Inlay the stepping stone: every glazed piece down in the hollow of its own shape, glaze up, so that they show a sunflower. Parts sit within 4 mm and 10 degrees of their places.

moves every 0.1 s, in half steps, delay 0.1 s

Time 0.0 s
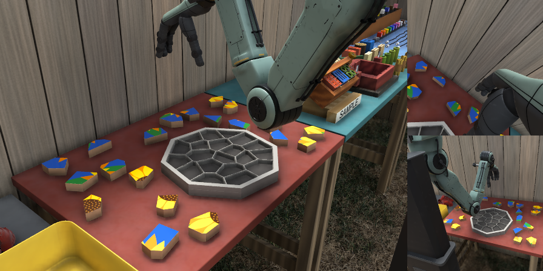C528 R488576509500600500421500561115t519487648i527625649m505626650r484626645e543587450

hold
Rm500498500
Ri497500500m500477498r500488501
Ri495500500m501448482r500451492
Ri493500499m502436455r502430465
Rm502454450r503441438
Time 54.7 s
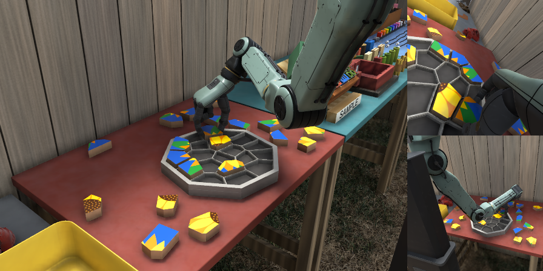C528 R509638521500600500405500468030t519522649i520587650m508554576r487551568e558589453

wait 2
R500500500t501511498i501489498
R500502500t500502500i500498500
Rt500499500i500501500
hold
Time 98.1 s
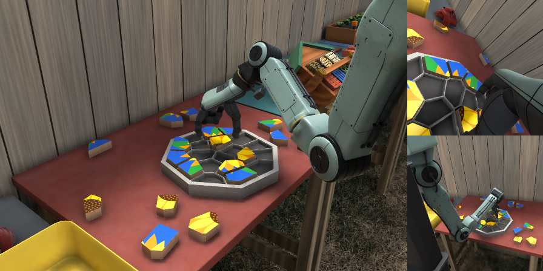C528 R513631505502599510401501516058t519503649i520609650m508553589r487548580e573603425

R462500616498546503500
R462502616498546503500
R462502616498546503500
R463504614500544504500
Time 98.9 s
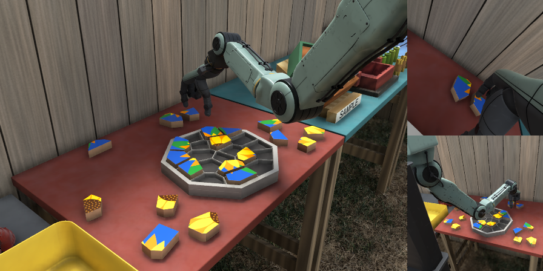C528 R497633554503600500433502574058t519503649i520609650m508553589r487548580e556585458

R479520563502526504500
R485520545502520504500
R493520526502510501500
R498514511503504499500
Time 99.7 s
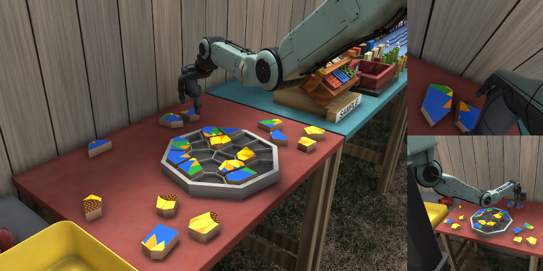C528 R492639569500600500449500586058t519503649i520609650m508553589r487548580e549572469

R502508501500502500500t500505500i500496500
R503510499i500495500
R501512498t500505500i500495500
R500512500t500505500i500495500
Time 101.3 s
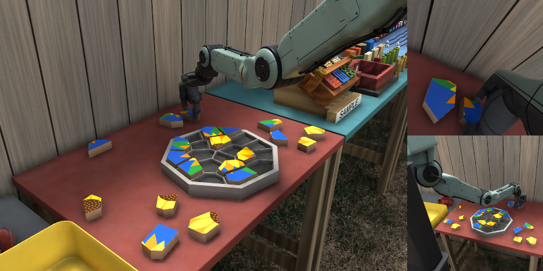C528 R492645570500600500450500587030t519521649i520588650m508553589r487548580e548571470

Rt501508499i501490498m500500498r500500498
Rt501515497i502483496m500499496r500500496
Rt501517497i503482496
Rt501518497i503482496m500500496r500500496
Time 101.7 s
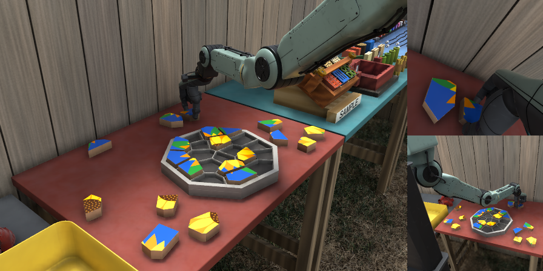C528 R492645569500600500450500587028t520522649i520586650m508552587r487548578e548571470

Rt501518497i502482496m500500496r500500497
Rm500500496r500500497
Rm500500496r500501497
hold
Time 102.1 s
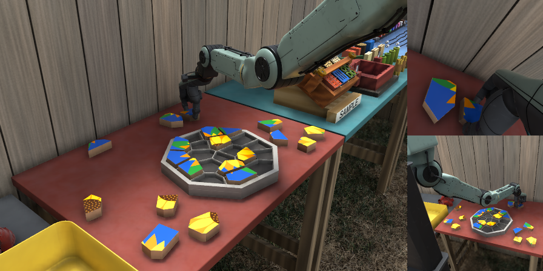C528 R492645569500600500450500587027t519523649i520586650m508552582r487548573e548571470

Rm500500496r500501497
R500492500
R501484498m500501497r500501497
R502466497
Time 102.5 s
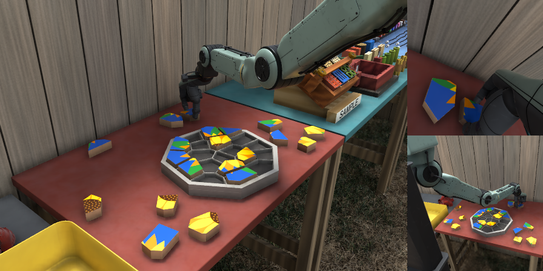C528 R492644570500600500450500587027t519523649i520586650m508552578r487550570e548571470

R505452492499502502500
R516452479499504502500m500501499r500502499
R525462464500506500500
R533472452500508500500
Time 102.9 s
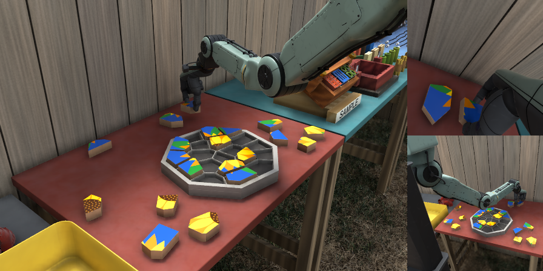C528 R494635567499600500451500587028t519523649i520586650m508553576r487551568e551576466

R538478444498510499500
R543482440498512499500
R547484433498514499500
R555488421498514499500
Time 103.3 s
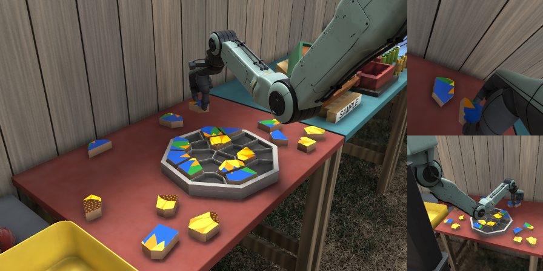C528 R502630556499600501458499591028t519523649i520586650m508554576r487552567e556587453

R560492413498516499500
R564496408498516499500
R566498404498516499500
R567500403498518499500
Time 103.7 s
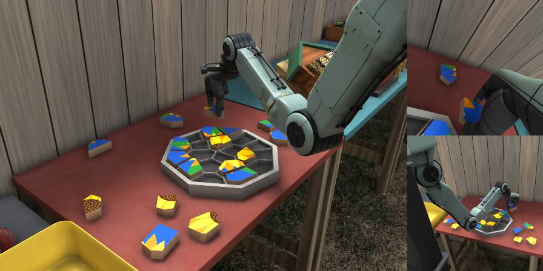C528 R515628537499600501469499595028t519523649i520586650m508554576r487552567e565598436

R566504404497518498500
R566506404497518498500
R566506404498518499500
R566508404498518499500
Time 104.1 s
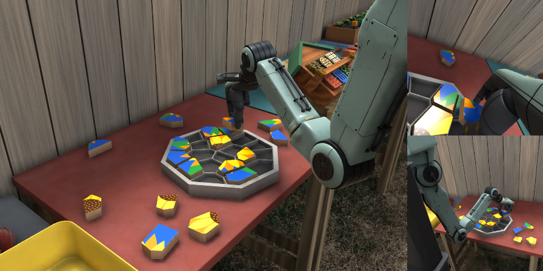C528 R529628516499600501483499598028t519523649i520586650m508554576r487552567e575605415

R564510408498516499500
R556510420498514499500
R544508438497512498500
R526504462t500519496
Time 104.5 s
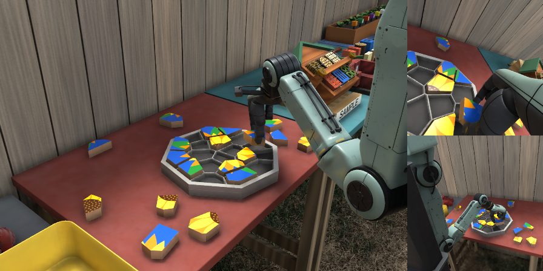C528 R543630496499600501495499600028t519523649i520586650m508554576r487552567e585606394

R512502481498502499500
hold
hold
hold
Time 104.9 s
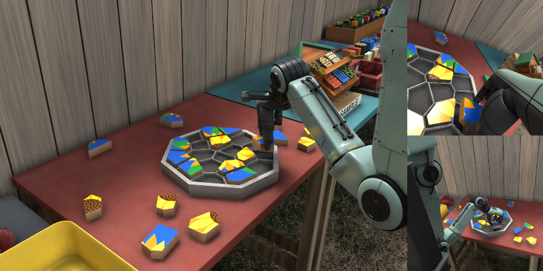C528 R547630490500600500498500600028t518523648i520586650m508554576r487552567e588605389

R497508501500502500500
R497514501500504500500
R499518502
R500520500
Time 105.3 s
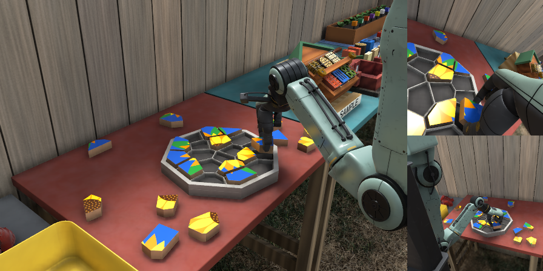C528 R546632491500600500500500600028t518523648i520586650m508554576r487552567e588605389

R500520500
R500516500
R500514500
R500512500
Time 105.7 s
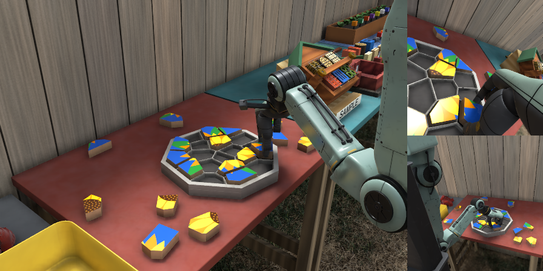C528 R546636491500600500500500600028t518523648i520586650m508554576r487552567e589605388

R500508500
R500506500
hold
hold
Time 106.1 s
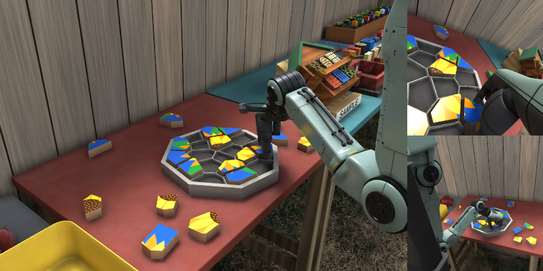C528 R546638491500600500500500600028t518523648i520586650m508554576r487552567e589605387

hold
R500500500t501509499i502491499
R500502500t500501500i500499500
Rt500499500i500501500
hold
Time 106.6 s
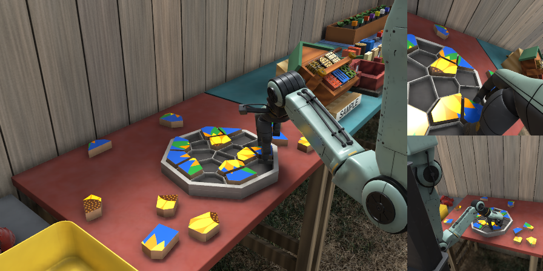C528 R546639491500600500500500600030t518522649i520587650m508554576r487552567e589605387

Rt500499500
Ri500501500
R501494498t500495500i500505500m500500501r500500501
R500488500t501494500i500508500m500499506r500498505
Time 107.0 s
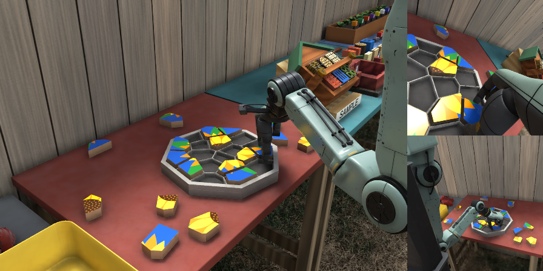C528 R546639491500600500500500600032t518520649i519589650m508554576r487552567e589605387

R501480503500504500500t501496500i500506500m500498509r500499506
R503474507500508500500t501499500m500498509r500499506
R508478517500520500500t500501500m500500507r500499506
R515486529500534500500t500501500m500501505r500498505
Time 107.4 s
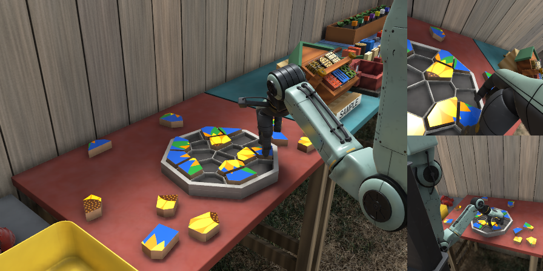C528 R547634492500600500505500600039t519516649i519595650m508552585r487551574e589605389

R519492538498544499500r500498504
R520492543498550499500
R520492546500552500500r500500502
R520494546500552500500r500500501
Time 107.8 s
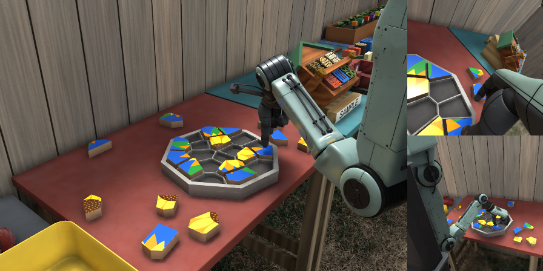C528 R551632500499600500539501592038t519517649i519595650m508553589r487548579e583606399

R521498545499552497500
R521500545499554497500
R521502545501554498500
R522504547500552500500
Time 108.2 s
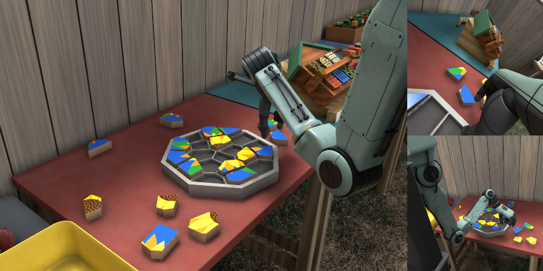C528 R556632510499600500573500569038t519517649i519595650m508553589r487548580e576605413

R522512547500552500500
R521518545498552499500
R519524538499546497500
R516524531501538498500
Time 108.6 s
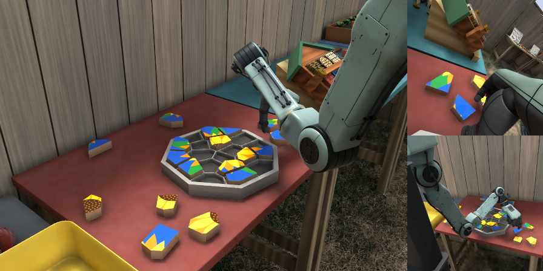C528 R561635520499600500594501535038t519517649i519595650m508553589r487548580e569601429

R510520521500524500500
R505512510500512500500
hold
R500500500
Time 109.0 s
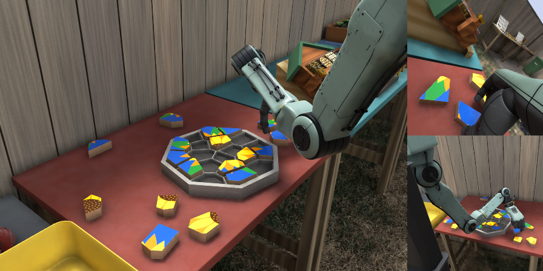C528 R563639524500600500598500519038t519517649i519595650m508553589r487548580e567598436

hold
hold
R500512500500498500500t500503500i500496500
R501522498500496500500t500505500i500495500
R501526498i500495500
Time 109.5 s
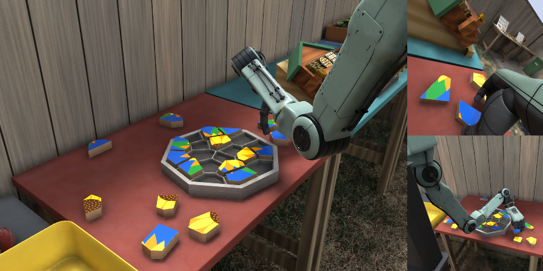C528 R563641524500600500598500520036t519518649i519593650m508553589r487548580e567598436

R500524500t500504500i500495500
R500516500t500504500i500495500
Ri500495500
Rt500504500i500495500
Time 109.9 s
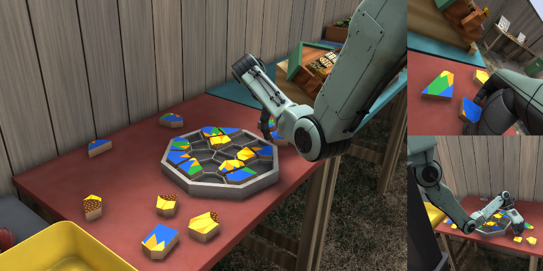C528 R563645524500600500598500521028t519523649i520587650m508553589r487548580e567599435

Rt500504500i500495500
Rt500504500i500495500
Rt500504500i500498500
Ri500496499
Rt501510498i502489498m500500497r500500497
Rt502516496i503483495m500500496r500500496
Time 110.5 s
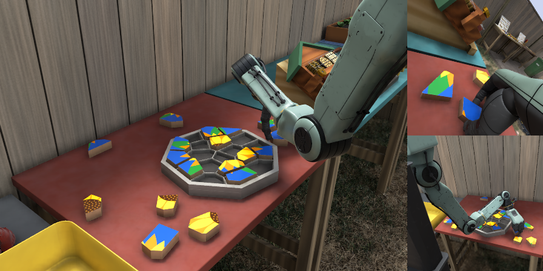C528 R563645524500600500598500521022t519527649i520583650m508553589r487548580e567599435

Rt502517496i503482495
Rt501519496i502481495m500500496r500500497
R498498499m500500496r500500497
R498492499i502482496m500500496r500500497
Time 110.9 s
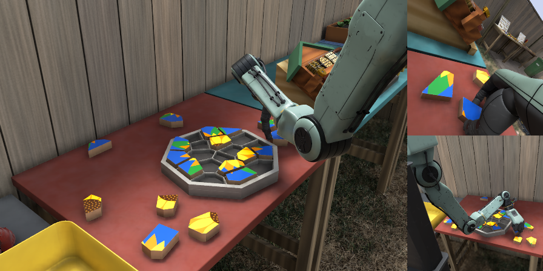C528 R563645524500600500598500521020t520528649i520581650m508553585r487549576e567599435

R500484500m500500496r500500497
R497464501500496500500t502519496i503482495m500500496r500501497
R492446497500492500500
R477442495500482500500m500501497r500501497
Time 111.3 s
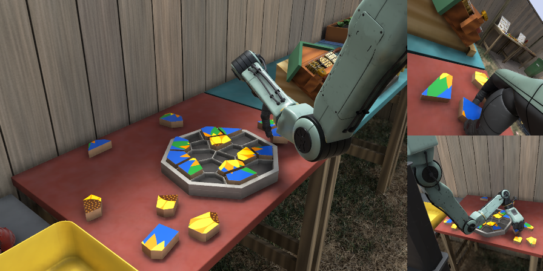C528 R563641524500600500597500522020t519528649i520581650m509553579r487549572e567599435

R463450495500470500500
R449466494500458500500
R440480490500452500500m500500499r500502498
R437488491500448500500
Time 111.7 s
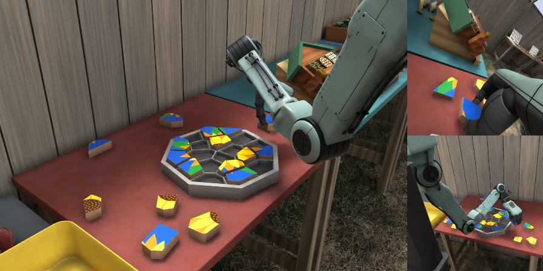C528 R555630523500600500590500543020t519528649i520581650m509554576r487550569e566600433

R437492491500448500500
R437496491499448502500
R437496491501448503500
R439496492502450501500
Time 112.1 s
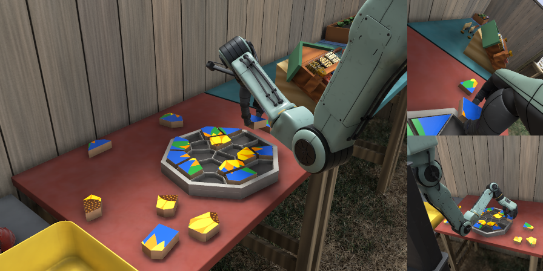C528 R541628521500600499566500575020t519528649i520581650m509554576r487552567e566601427

R437498491500448500500
R437500491499448502500
R437502491501448503500
R437502491501448503500
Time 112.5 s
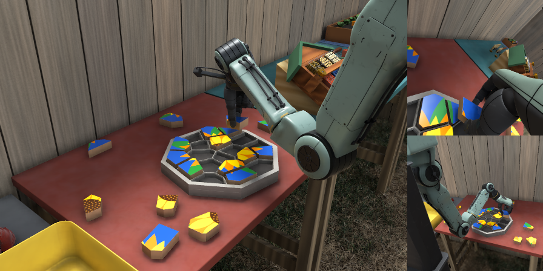C528 R527628519501600500532500595020t519528649i520581650m509554576r487552567e566602423

R437502491499448502500
R439502492499450502500
R436504492501448503500
R436506492501448503500
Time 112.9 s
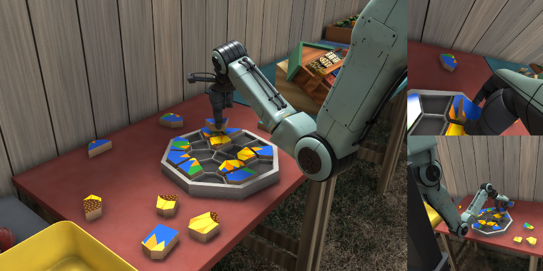C528 R513629517501600499492501600020t519528649i520581650m509554576r487552567e566602423

R439506492499450502500
R446504492499456502500
R457504494501464503500t503519495
R472502496501476503500
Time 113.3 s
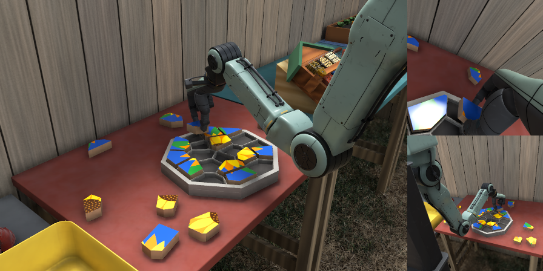C528 R500630515501600500456501590020t519528649i520581650m509554576r487552567e564601425

R487500499499488502500
R496500500
hold
hold
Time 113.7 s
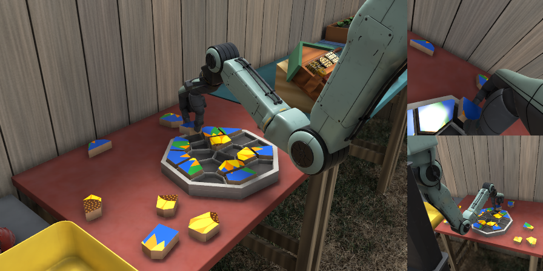C528 R495630515500600500446500584020t520528649i520581650m509554576r487552567e563601427

R502506501
R502512501
R502518501
R500520500
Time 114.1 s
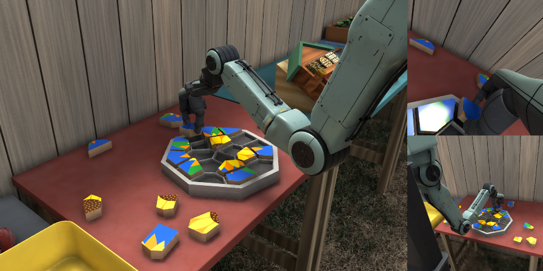C528 R495632515500600500446500584020t520528649i520581650m509554576r487552567e564601426

R500518500
R500516500
R500514500
R500512500
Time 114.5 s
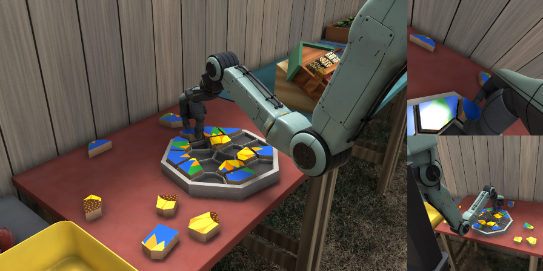C528 R495636515500600500446500584020t520528649i520581650m509554576r487552567e564601425

R500508500
R500506500
hold
hold
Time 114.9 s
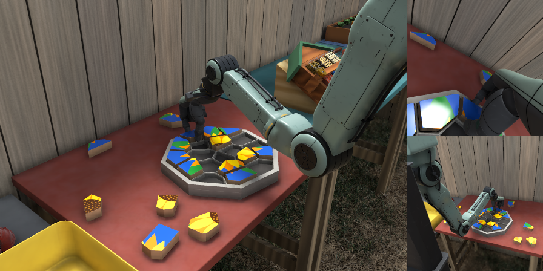C528 R496638515500600500446500584020t520528649i520581650m509554576r487552567e565602425

hold
R500500500t501509498i501491498
Rt500501500i500499500
Rt500499500i500501500
hold
Rt500500499i500501500
Rt500499500i500501500
R500496500t500496500i499505500m500500501r500500501
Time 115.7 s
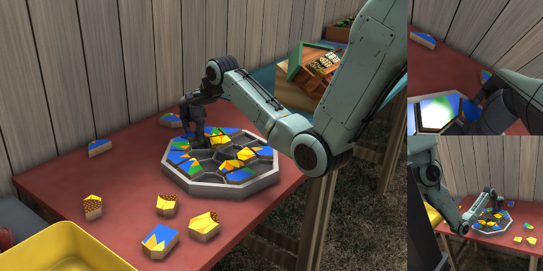C528 R496638515500600500446500584024t520526649i520583650m509554576r487552567e565602425

R500488500t500492500i499511499m500499506r500498506
R497478505t500490500i500512499m500498509r500496508
R492472516t500490500i500511500m499498509r500497508
R481476540500504500500t500490500i500510500m499500507r500499506
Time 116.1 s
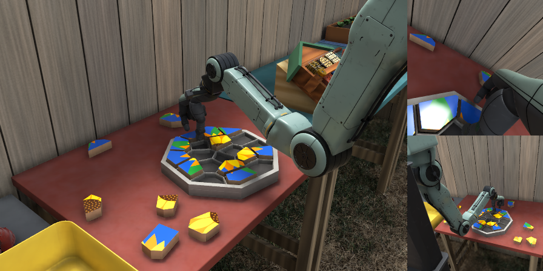C528 R495636516500600500446500584035t520518648i519593650m509552581r487549572e564601426

R468484565500508500500t500490500i500510500m500501505r500500504
R458488587500510500500t500489500i500510500m500501503
R454492599500510500500t500492500i500508500r500500502
R456500595502510501500
